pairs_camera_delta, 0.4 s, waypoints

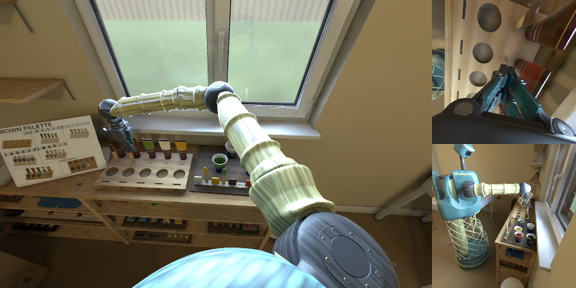R -454 23 865, 0 74 67, 5 -67 74, 1. Base. Head -37 42. Camera 741, 0 -74 -67

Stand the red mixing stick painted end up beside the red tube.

position x=+0 y=+1 z=+1 grip=+16 | base forward=+0 left=+0 turn_left=+0.0
